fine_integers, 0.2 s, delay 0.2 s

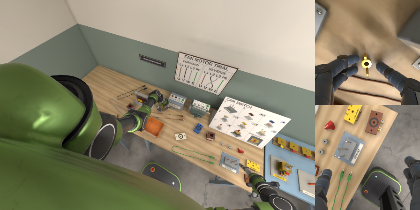R 339 -401 196, 22 -14 -97, -80 -59 -10, 126, tips 0 -75 146, 12 74 147, -12 74 147. L 604 268 18, 0 0 -100, 54 -84 0, 30, tips 0 24 145, 12 -23 146, -12 -24 146. Camera 93 35 983, 46 26 -85, 50 -87 0
33889,-40124,19632,27508,-14116,4091,12610,0,-7485,14559,1152,7366,14673,-1152,7366,14673,60362,26784,1840,-30113,-8916,-58,3027,0,2405,14520,1151,-2274,14628,-1151,-2391,14635

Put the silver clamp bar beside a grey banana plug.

33884,-40122,19635,27497,-14106,4095,12610,0,-7483,14560,1151,7360,14675,-1152,7361,14675,60259,27887,10369,-29635,-10383,-50,4202,0,2970,14546,1152,-2874,14627,-1152,-2891,14635
